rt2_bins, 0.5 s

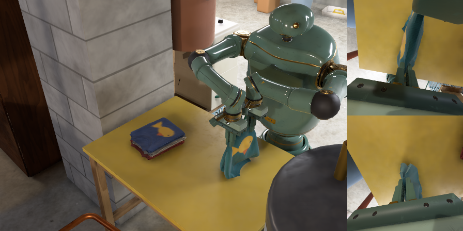R 511 61 181, 0 -1 -100, 5 -100 1, 7. L 380 55 179, -1 0 -100, 5 -100 0, 6. Base. Camera 1382 776 1098, -52 -63 -58, -75 66 -3

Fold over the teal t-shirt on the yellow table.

0 130 129 127 128 128 128 244 130 129 128 128 128 128 244 128 128 128
